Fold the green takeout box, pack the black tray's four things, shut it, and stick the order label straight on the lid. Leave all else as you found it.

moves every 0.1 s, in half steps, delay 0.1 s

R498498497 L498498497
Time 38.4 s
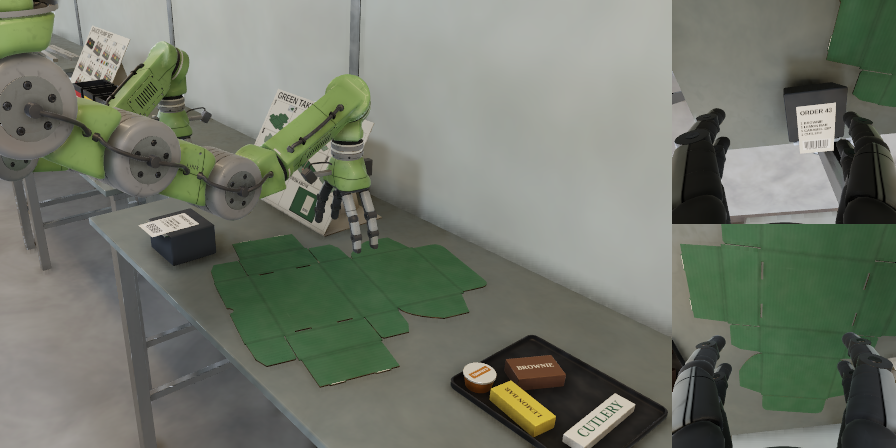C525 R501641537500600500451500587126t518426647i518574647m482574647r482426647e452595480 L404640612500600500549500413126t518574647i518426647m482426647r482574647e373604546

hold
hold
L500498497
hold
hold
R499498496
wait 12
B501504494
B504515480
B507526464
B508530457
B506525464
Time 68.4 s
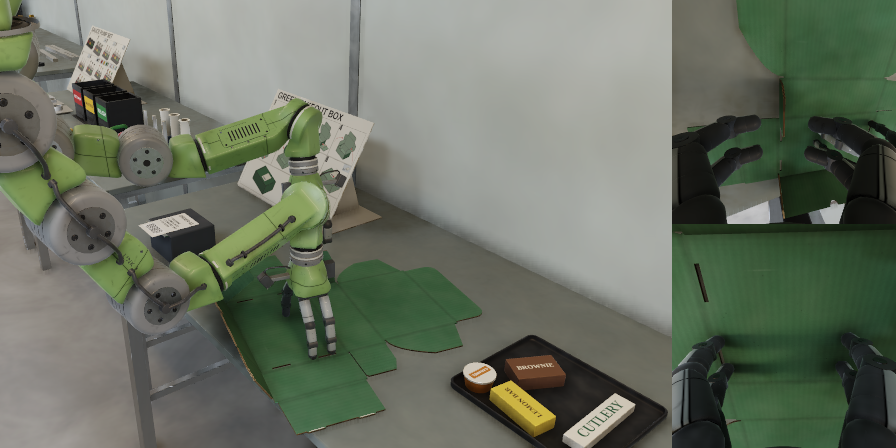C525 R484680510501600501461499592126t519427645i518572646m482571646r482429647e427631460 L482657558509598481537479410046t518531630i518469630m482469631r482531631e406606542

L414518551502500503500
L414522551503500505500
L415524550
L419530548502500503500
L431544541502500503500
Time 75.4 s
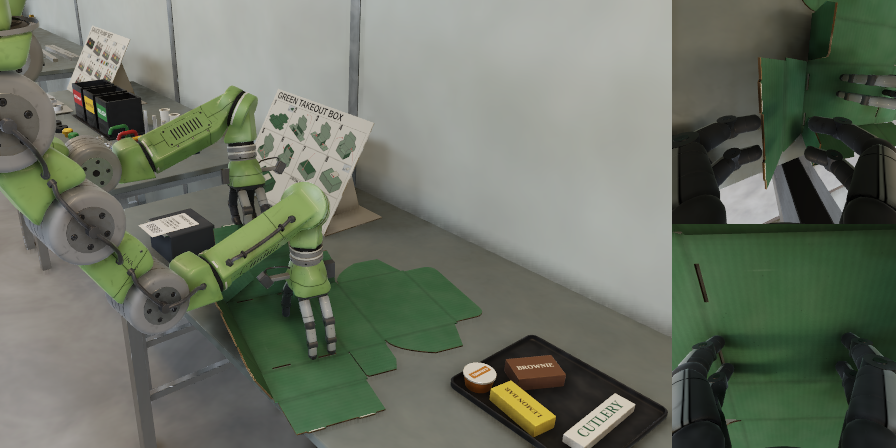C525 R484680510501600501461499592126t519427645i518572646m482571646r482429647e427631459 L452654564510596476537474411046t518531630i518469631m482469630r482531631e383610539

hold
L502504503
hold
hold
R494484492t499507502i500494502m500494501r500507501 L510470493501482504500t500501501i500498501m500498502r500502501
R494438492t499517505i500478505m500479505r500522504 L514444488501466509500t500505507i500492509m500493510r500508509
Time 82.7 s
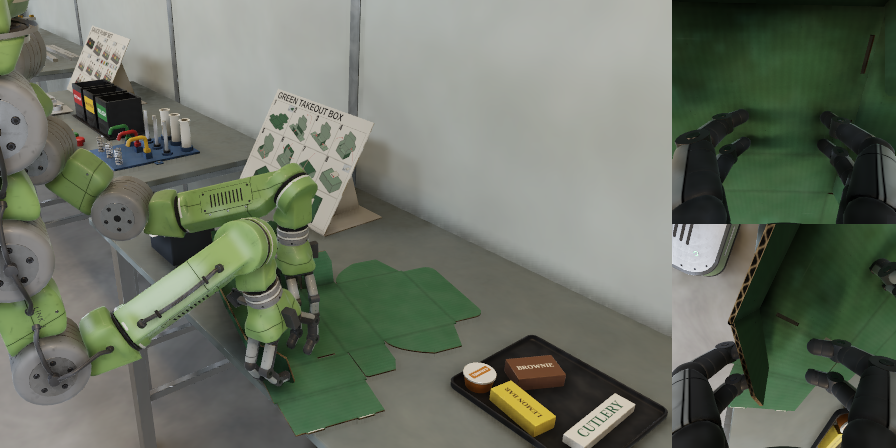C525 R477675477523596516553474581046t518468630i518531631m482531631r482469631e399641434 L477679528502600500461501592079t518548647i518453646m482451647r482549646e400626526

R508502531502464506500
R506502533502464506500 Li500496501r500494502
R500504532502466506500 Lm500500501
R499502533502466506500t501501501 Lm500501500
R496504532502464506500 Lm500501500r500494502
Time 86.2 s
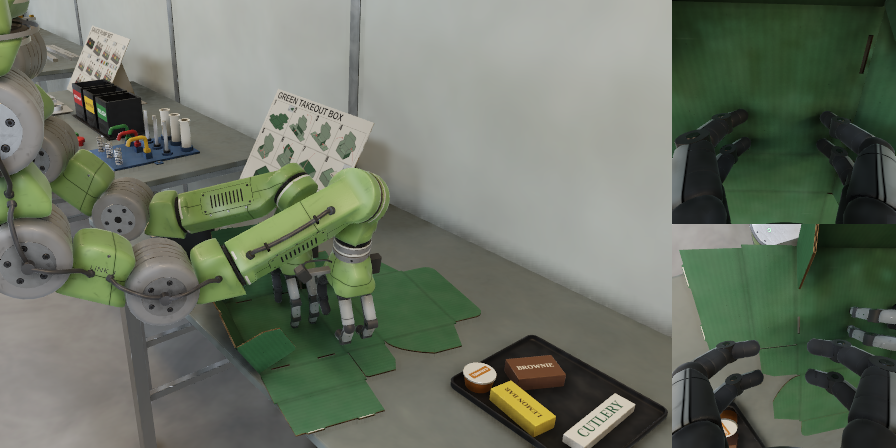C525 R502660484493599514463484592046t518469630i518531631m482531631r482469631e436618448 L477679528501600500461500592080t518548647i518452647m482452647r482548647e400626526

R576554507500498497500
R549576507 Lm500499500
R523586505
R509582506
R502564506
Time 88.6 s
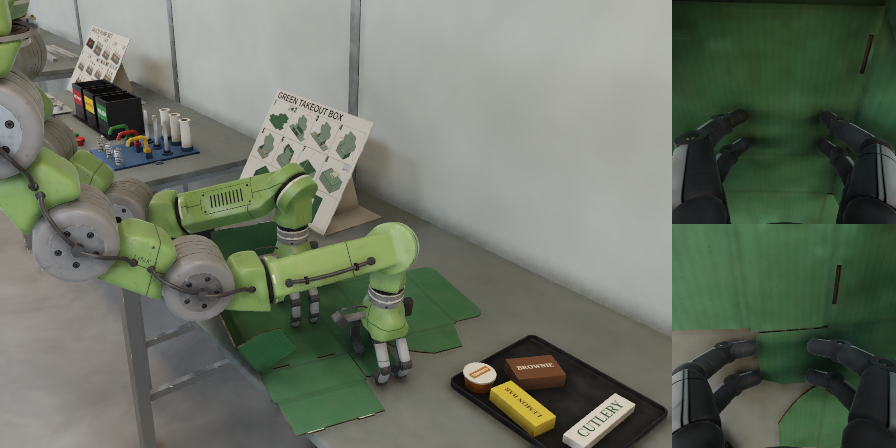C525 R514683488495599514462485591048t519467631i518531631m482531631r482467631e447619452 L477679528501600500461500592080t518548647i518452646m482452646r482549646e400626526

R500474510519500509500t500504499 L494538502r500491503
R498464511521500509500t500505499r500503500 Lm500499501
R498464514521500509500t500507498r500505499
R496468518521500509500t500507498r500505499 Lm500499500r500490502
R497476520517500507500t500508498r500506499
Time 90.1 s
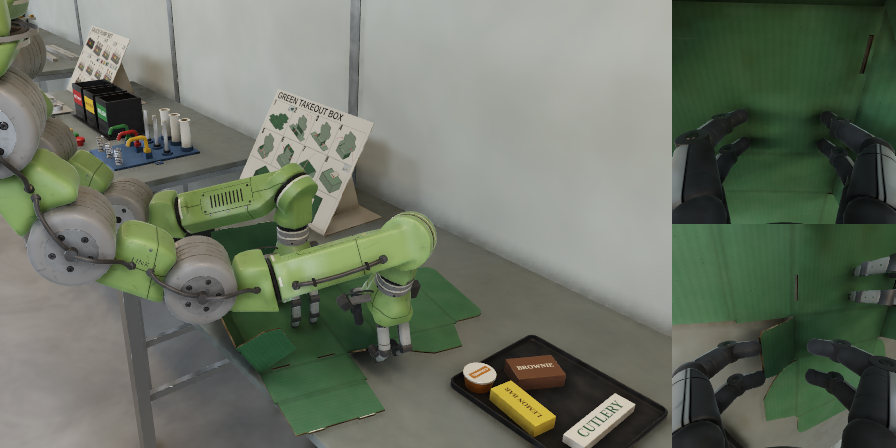C525 R514671490486593534464463586044t518471630i518531631m482531631r482471630e449617448 L477679528501600500461500592080t518548647i518452646m482451647r482549646e401626526

R511562487479500491500t500499500r500499500
R503550500483502493500t501497500r500499499 Li500496502
R502526506t501496500 Lr500490502
R499508513 Lm500503500
R495504521
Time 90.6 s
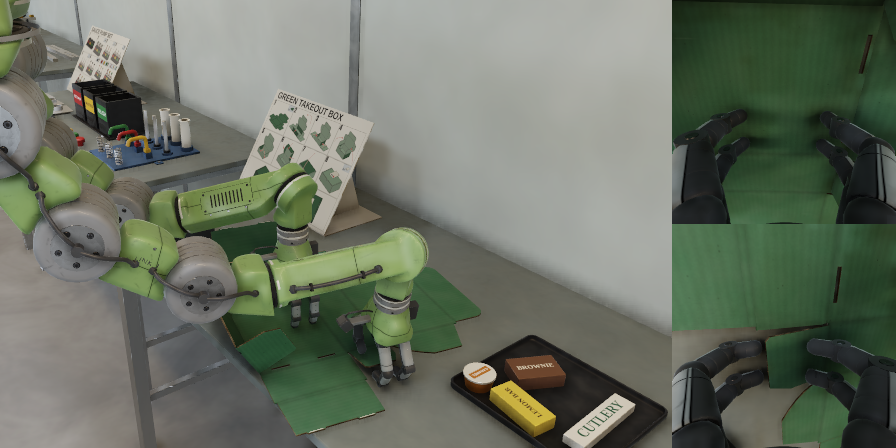C525 R515682487491597521462478590044t518470631i518531631m482531631r482469631e448619450 L477679529501600500461501592081t518548647i518451646m482451646r482548646e400626526

R492486530 Li500497502m500501500
R489464537
R487450541 Lm500499500r500490502
R485450545
R483462552
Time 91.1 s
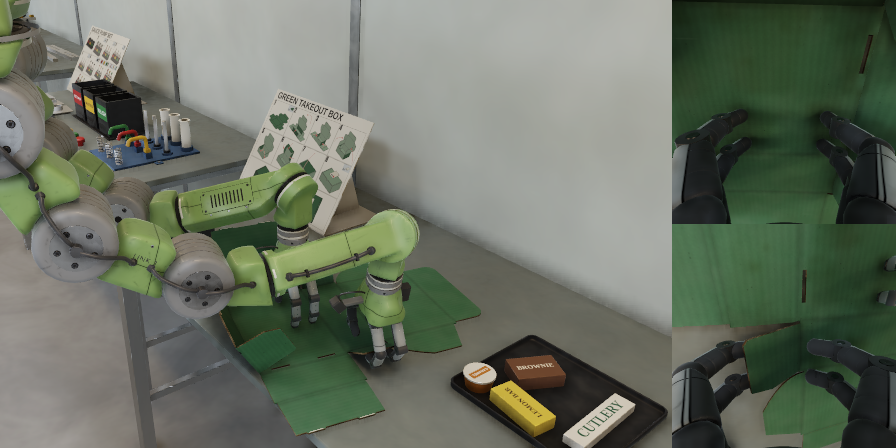C525 R512676494492597521462478590046t519469631i518531631m482531631r482469631e447618453 L477679528501600500461501592080t518548647i518452647m482453646r482548646e401626526

R480474558
R478488562
R477502565r500501500
R478518562
R480532558
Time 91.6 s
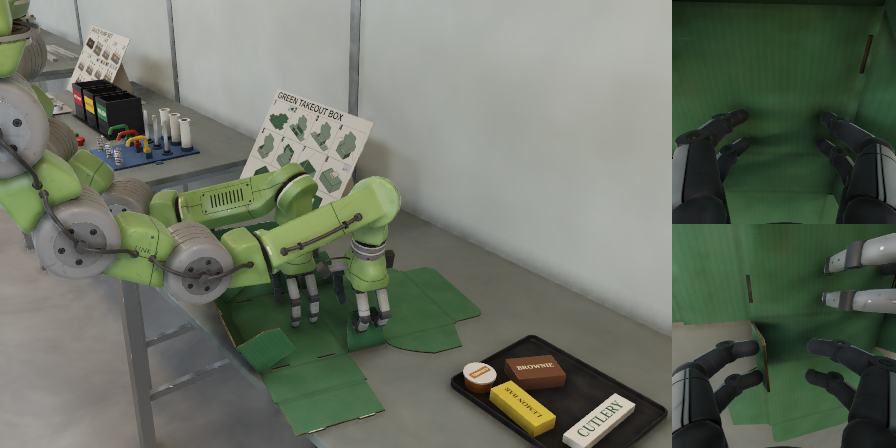C525 R506669509492598520462478590046t519468631i518531631m482531631r482469631e445617459 L477679528501600500461501592080t518548647i518452647m482452646r482548646e401626526

R484542550
R488550538499500498500
R495540523 Lr500490502
Li500497501
R509488489500500500500
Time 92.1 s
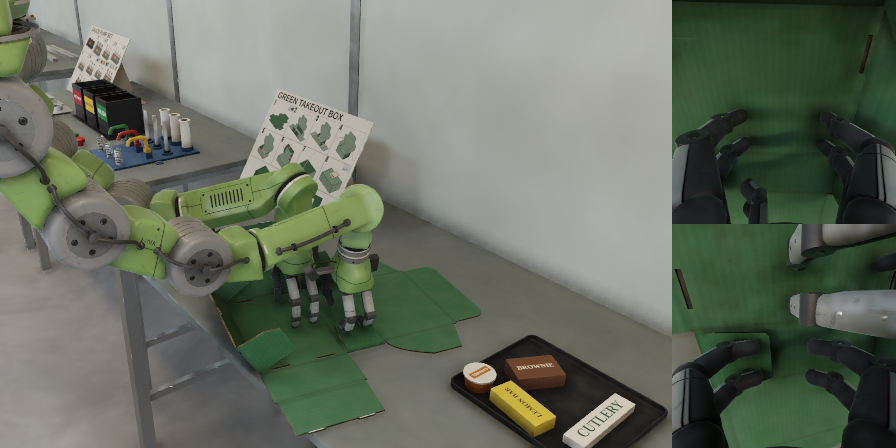C525 R501679520492598519462479590046t519469631i518531631m482531631r482469631e443617465 L477679529501600500461501592081t518548647i518451647m482452646r482548646e401626526

R517458466 Lr500490503
R526452447
R531464436r500499500
R535486429
R537504427 Lr500490502
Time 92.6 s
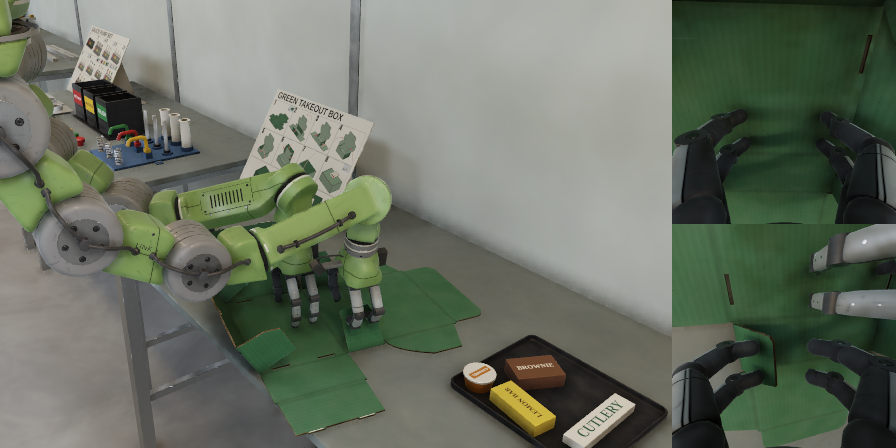C525 R505670511493598520462479590046t519469631i518531631m482531631r482469631e444617460 L477679528501600501461500592081t518548647i518451646m482452646r482548647e401626526

R527482444
R515438470
R502428464
R487454440496500501500 Li500497502r500490501
R481488418
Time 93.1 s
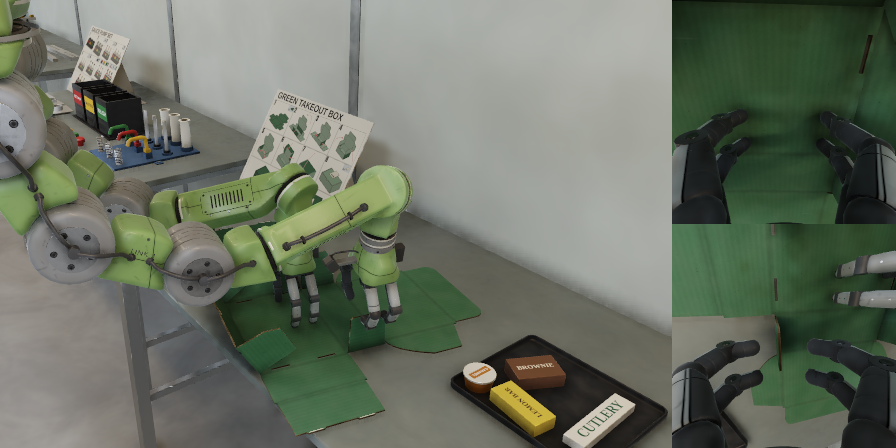C525 R510660497493598520462479590046t519469631i518531631m482531631r482469631e446615454 L477679528501600501461500592080t518548647i518452646m482452646r482548647e401626525

R479508407496500501500 Li500498502
R477518401496500501500
R477520401496500501500
R476526404496498501500
R477532409496498501500
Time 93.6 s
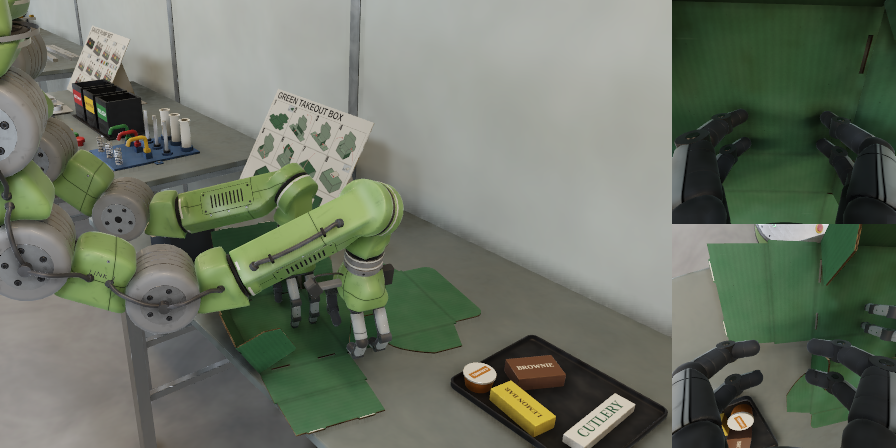C525 R503660472494598517462482591046t519469631i518531631m482531631r482469631e436620443 L477679528501600500461500592080t518548647i518452646m482452646r482548647e401626526

R481548425496500501500
R488564445
R494578470
R500582490497500500500
R502568503
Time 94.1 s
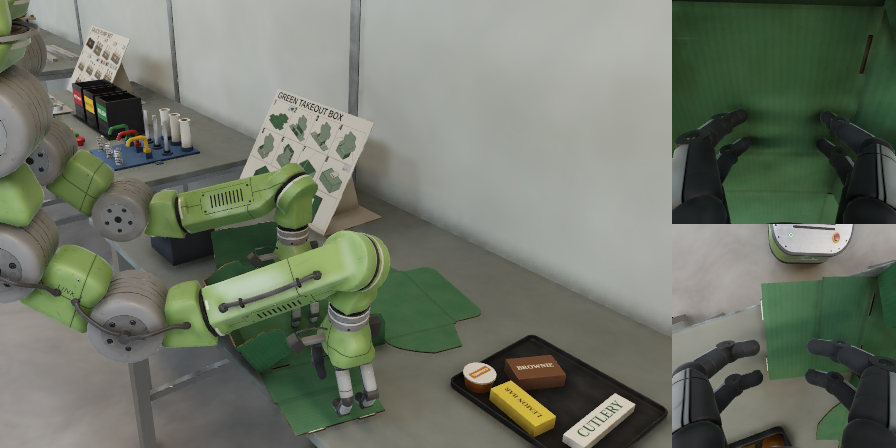C525 R498673454494599515462483591046t519469631i518531631m482531631r482469631e428626436 L477679528501600500461500592080t518548647i518452646m482452646r482548647e401626526

R502548506 Lr500490501
R503526505
hold
R502506503
hold
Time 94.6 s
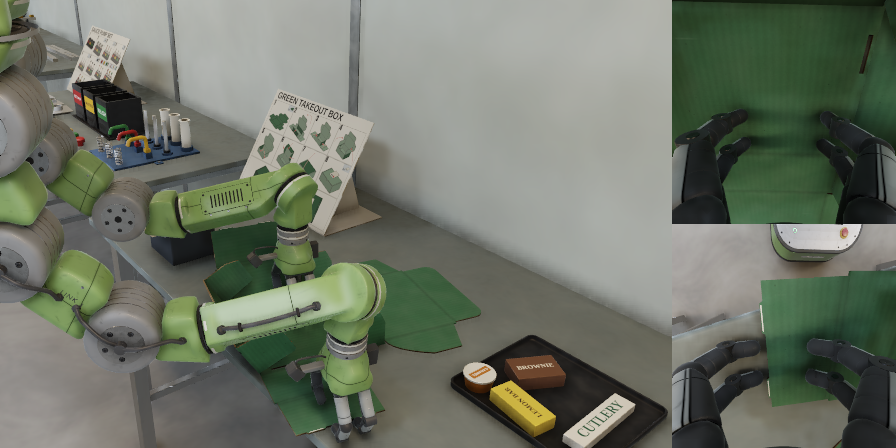C525 R498683455495599514462485591045t519469630i518531631m482531631r482469630e426629437 L477679528501600500461501592080t518548647i518451646m482452646r482548646e401626526

hold
R499506508
R496506515r500500501
R494506519 Lr500490502
R496504518
R498494514508500504500
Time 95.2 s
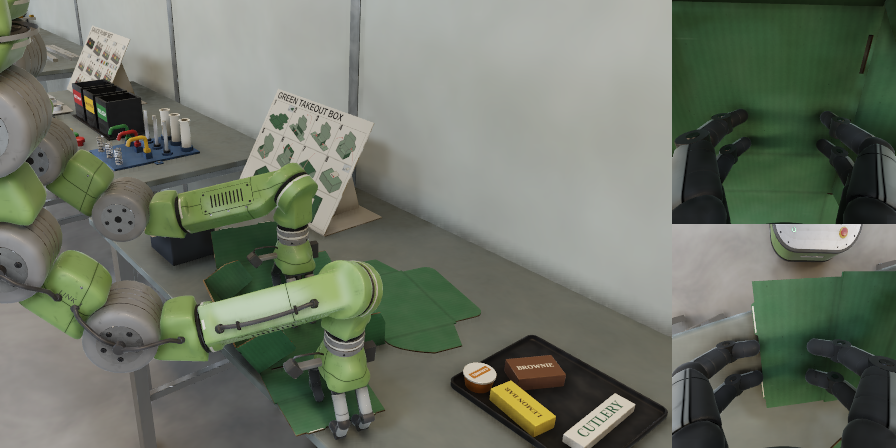C525 R497683457495599514462485591046t519468630i518531631m482531631r482469631e425630437 L477679528501600500461501592080t518548647i518452646m482452646r482548646e401626526

R500480510516500508500r500502500
R500468510520500511500
R499464513523500511500t499505499r500504499
R497464517523500511500t499506499r500505499
R495466521523500511500t500508498r500506498 Lr500488502
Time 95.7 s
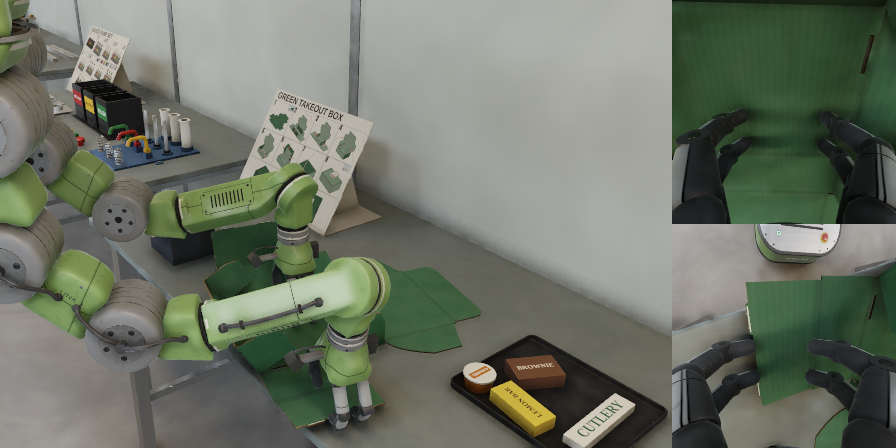C525 R496677458490596526463472589050t518464632i518531631m482531631r482465632e428628436 L477679528501600500461500592079t518548647i518453647m482452646r482549646e401626526

R497470520519500509500t500504499r500503499
R499476516517500507500t500499500r500500499 Li500497501
R501482512513500505500t500498500r500499500
R500490507508500504500
hold
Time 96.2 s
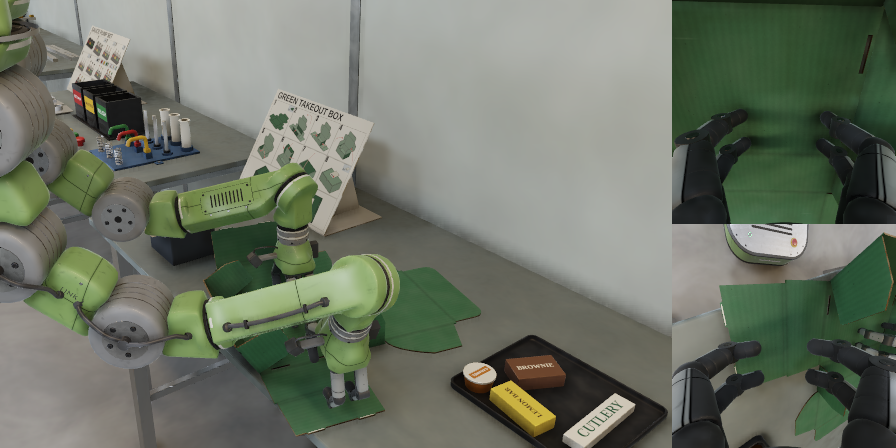C525 R494669462483590541465456582045t518470631i518531631m482531631r482470630e430626434 L477679529501600500461500592081t518548647i518451646m482452646r482548647e401626526

R503502505501500502500
R505502504
Lr500489501
hold
R507510493490500497500
R512520482477500492500 Li500498502
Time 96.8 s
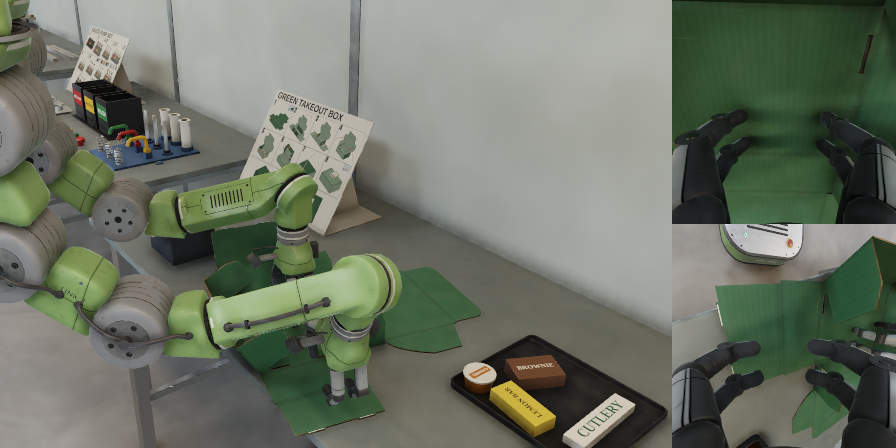C525 R494668463483589543465454582045t518469630i518531631m482531631r482470630e430625434 L477679528501600500461500592080t518548647i518451646m482452646r482548646e401626526

R516526474470500489500
R518528473469500488500
R517538478472500488500 Lm500500501
R512552486476500490500
R508554494484500494500 Li500499502r500489502
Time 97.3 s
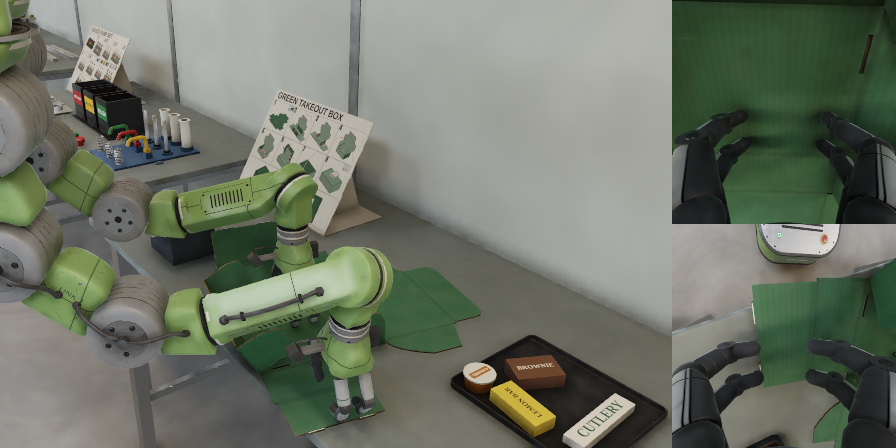C525 R497675456491597521462477590045t518469630i518531631m482531631r482470630e428627436 L477679528501600500461500592081t518548647i518451646m482452646r482548646e401626526

R504542502
R500526510
R496514518
R495506521 Lm500499500
R494504519r500499501
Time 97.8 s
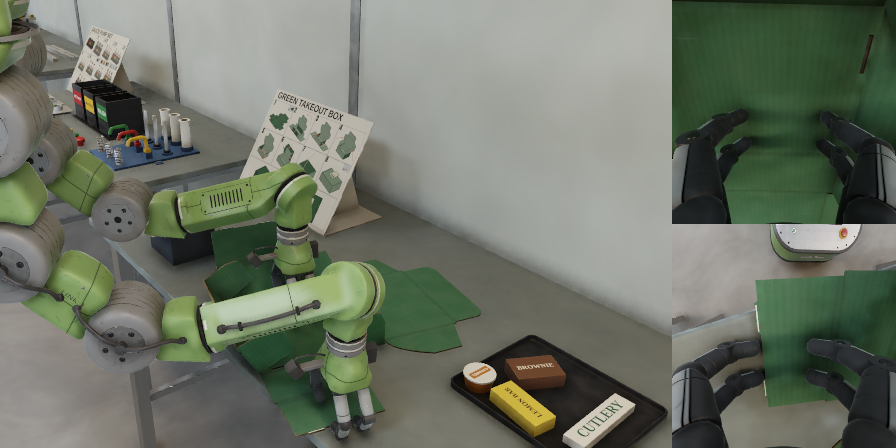C525 R497683456494599514461485591045t518469630i518531631m482531631r482470630e426630437 L477679528502600500461501592080t518548647i518452647m482452647r482548647e400626526

R496494515508500504500
R498480514516500508500r500502500 Lm500499499
R499470513521500509500t501506500r500504500 Lm500498499
R496466515523500511500t501507499r500506499
R496466518523500511500t501509498 Li500497501m500499500
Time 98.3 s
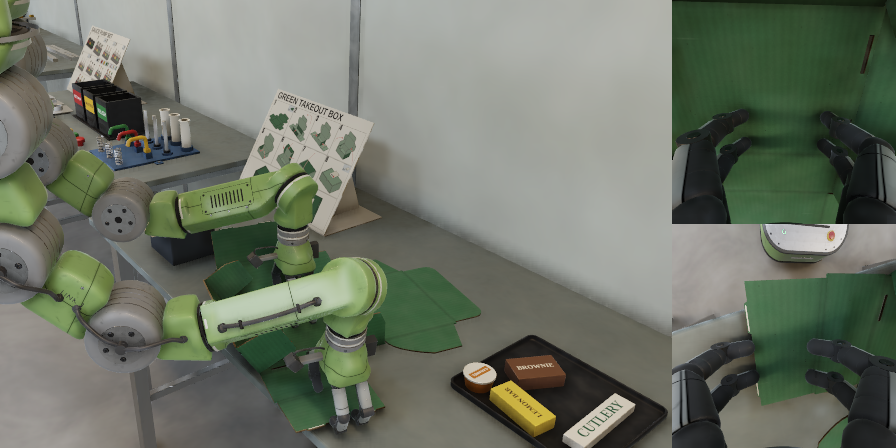C525 R496679458492597522462476590051t518463632i518531631m482531631r482464632e427629436 L477679528501600500461500592079t518548647i518453647m482452646r482549647e401626526

R493468522523500511500t500510497r500508498 Lm500501500r500487501
R491472526523500511500t500511497r500509498 Li500496501
R491480529520500511500t500511497r500509498
R492488527516500508500t500511498r500508499 Li500496502r500486501
R493498525510500507500r500506500 Li500496502
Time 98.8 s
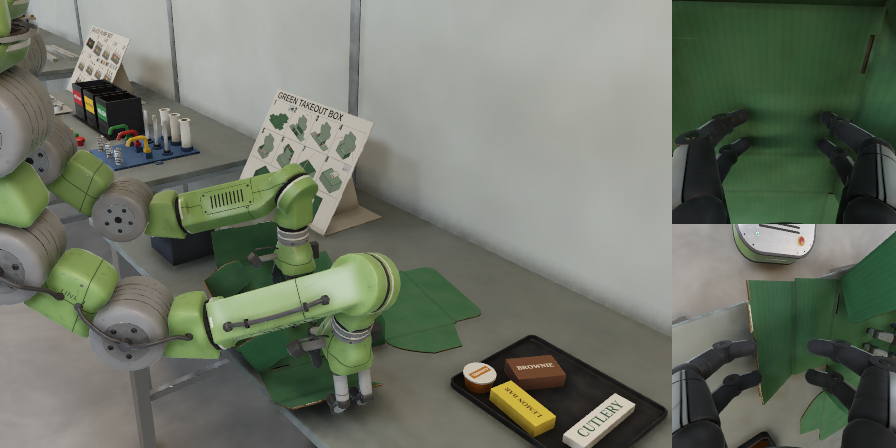C525 R496669460485591538464459584047t519467630i518531631m482531631r482469629e430626434 L477679528501600501461500592079t518548647i518453646m482452646r482550647e401626526

R494506519507500507500 Li500496502r500486501
R496510515t499503502r500500503
Rt500501503r500497504
Rt499499504r500494505
Rt499497504r500493506
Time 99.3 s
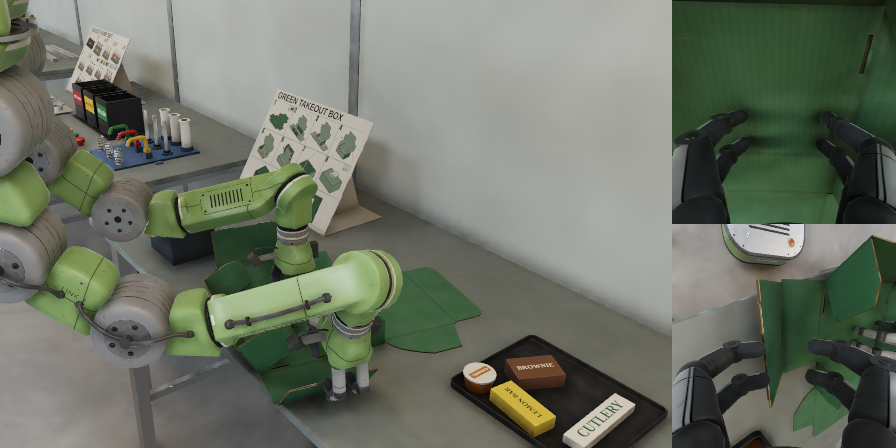C525 R495667462483589542465455582039t518475627i518531631m482531631r482477627e431625434 L477679528501600500461500592080t518548647i518451646m482452646r482548646e401626526

Rt499496505r500491506
Rt500496504
Rt501497500r500498499
R506502498499500498500 Li500498502
R508510484492500496500r500501498 Lr500488502
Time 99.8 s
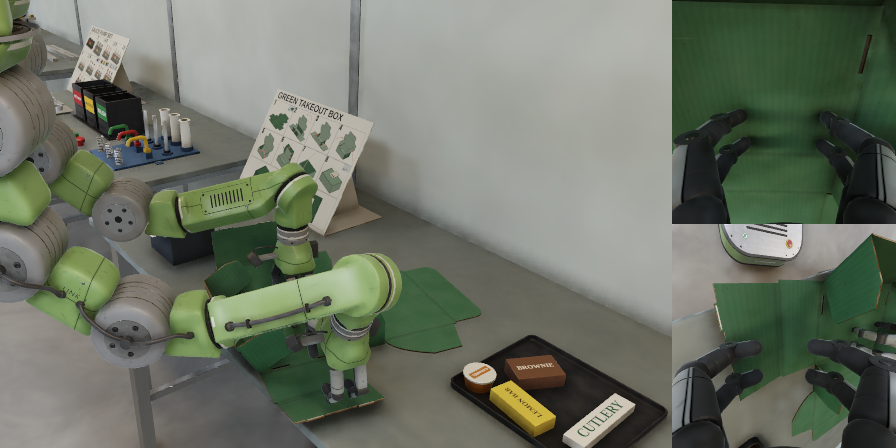C525 R494669464482589542466454582044t518470632i518531631m482531631r482468633e430626434 L477679529501600500461500592081t518548647i518450646m482452646r482547646e400626526

R512518472484500494500t500499499 Li500499502
R515522465480500492500 Lr500488502
R514530471477500492500
R510554483477502492500
R505570497480502492500
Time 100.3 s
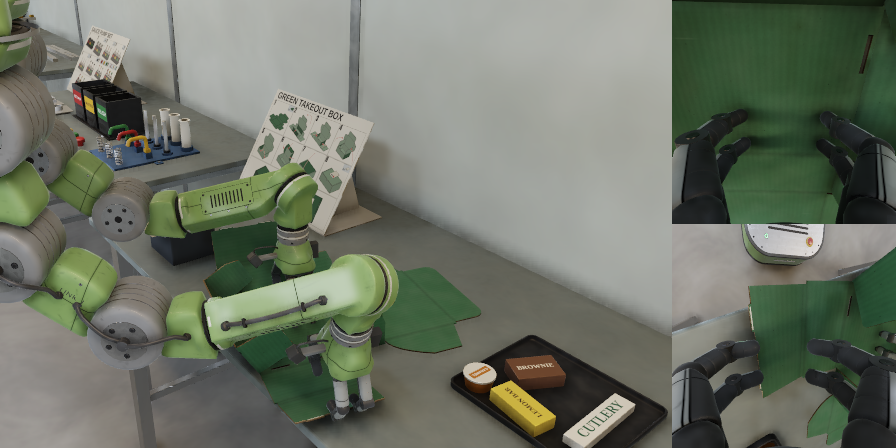C525 R496673456488595530463467587046t519469630i518531631m482531631r482469631e429626434 L477679529501600500461500592080t518548647i518451647m482452646r482548646e401626526

R502550503487500495500
R501522509
R498504518
R493496525 Li500499502r500488502
R492472527504500502500
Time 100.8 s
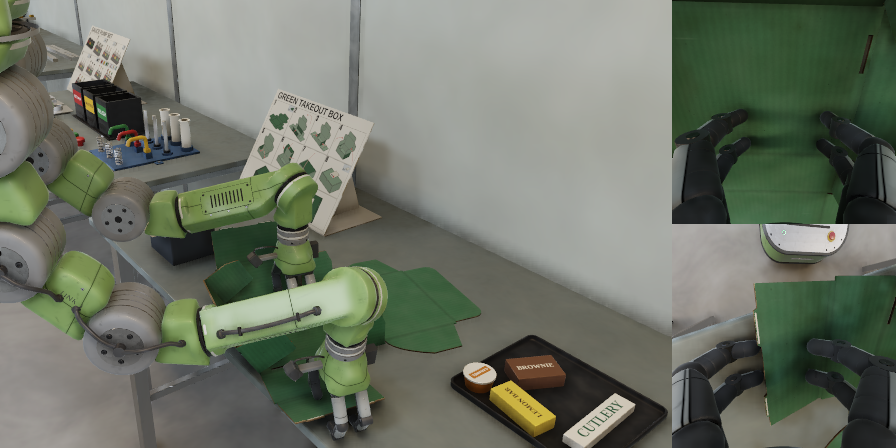C525 R496682457491597521463478590046t519469630i518531631m482531631r482469631e426630436 L477679528501600500461500592080t518548647i518452647m482452646r482548646e401626526

R494450529507500503500
R495436528
R494434529502500503500
R491436533
R489440540501500502500e500466510 Le494508499
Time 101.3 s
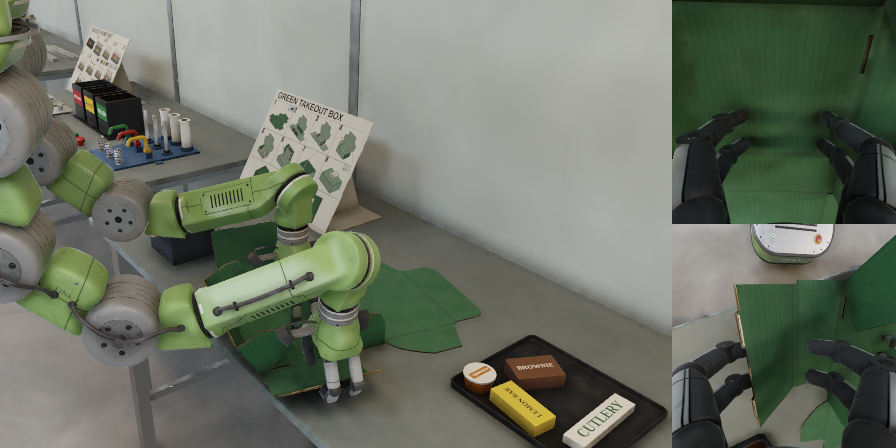C525 R493669464491597524463475589046t519469630i518531631m482531631r482469631e426627437 L477679528501600500461500592080t518548647i518452647m482452646r482549647e401626526

R486444546e495462511 Le493510500
R485452552504500502500e495462511 Le493512500
R482462557505500504500t500501500
R479468564506500505500
R479474567506500505500 Lr500487501
